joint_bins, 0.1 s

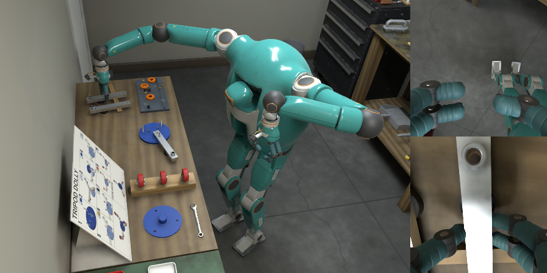R joints 67 76 -67 55 -83 79 -81, 498 -570 29, 1 1 -100, -28 -96 -1, 23, tips 0 -20 145, 12 19 146, -12 19 146. L joints 87 98 -59 132 -67 92 -34, 309 304 213, 0 0 -100, 0 -100 0, 26, tips 0 23 129, 12 -21 131, -12 -21 131. Torso joints 481. Base. Camera 1143 955 1187, -49 -57 -66, -79 61 5

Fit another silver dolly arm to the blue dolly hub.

130 130 129 130 128 131 129 16 128 128 128 128 128 128 128 128 128 128 128 128 128 128 128 128 52 128 128 128 128 128 128 128 128 128 128 128 128 128
